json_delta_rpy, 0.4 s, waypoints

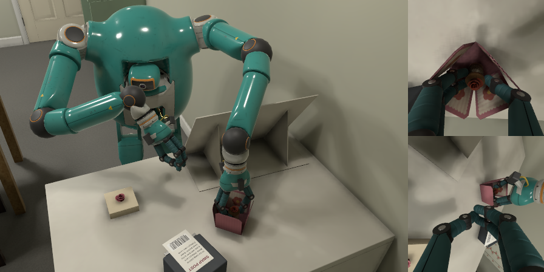R 515 52 141, 44 47 -77, 51 57 64, 0, tips 0 -4 143, 12 4 146, -12 4 146. L 638 196 44, 17 1 -99, -17 99 -1, 26, tips 0 22 145, 12 -22 147, -12 -21 147. Base. Camera 1301 -62 854, -77 19 -61, 22 98 2

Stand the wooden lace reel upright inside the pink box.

{"right": {"position": {"x": 0.0, "y": 0.0, "z": -0.1}, "thumb": {"thumb_x": 0.0, "thumb_y": -0.3, "thumb_z": 0.7}, "index": {"index_x": 0.0, "index_y": -0.8, "index_z": -0.9}, "middle": {"middle_x": 0.0, "middle_y": -0.6, "middle_z": -0.2}}, "left": {"position": {"x": -0.6, "y": -2.9, "z": -5.4}, "grip": 0.09, "thumb": {"thumb_x": 0.0, "thumb_y": -7.7, "thumb_z": -2.1}, "index": {"index_x": 0.0, "index_y": 6.5, "index_z": -1.6}, "middle": {"middle_x": 0.0, "middle_y": 5.1, "middle_z": -1.8}}, "base": {"forward": 0.0, "left": -0.1, "turn_left": 0.0}}
